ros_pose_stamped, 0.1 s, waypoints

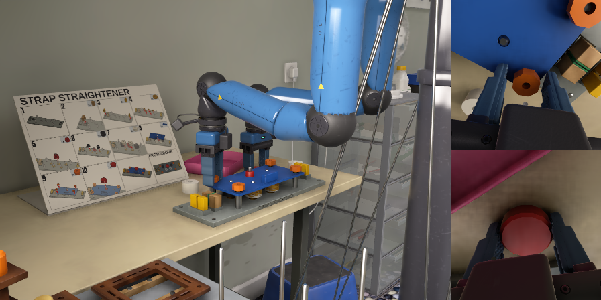R 386 -131 1, 0 0 -100, -28 -96 0, 55. L 380 145 55, 0 0 -100, -11 99 0, 42. Base. Camera -185 1143 404, 46 -86 -24, -88 -47 0
right_pose: {position: {x: 0.3863, y: -0.1305, z: 0.0012}, orientation: {x: 0.990, y: -0.143, z: -0.002, w: 0.001}}
right_gripper: {position: 0.0550}
left_pose: {position: {x: 0.3798, y: 0.1446, z: 0.0546}, orientation: {x: 0.054, y: -0.999, z: 0.002, w: 0.001}}
left_gripper: {position: 0.0421}
base: {forward: 0.0000, left: 0.0000, turn_left: 0.000}

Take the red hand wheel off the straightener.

right_pose: {position: {x: 0.3864, y: -0.1305, z: 0.0011}, orientation: {x: 0.990, y: -0.144, z: 0.000, w: -0.001}}
right_gripper: {position: 0.0720}
left_pose: {position: {x: 0.3795, y: 0.1447, z: 0.0554}, orientation: {x: 0.054, y: -0.999, z: 0.002, w: 0.000}}
base: {forward: 0.0005, left: -0.0001, turn_left: 0.000}
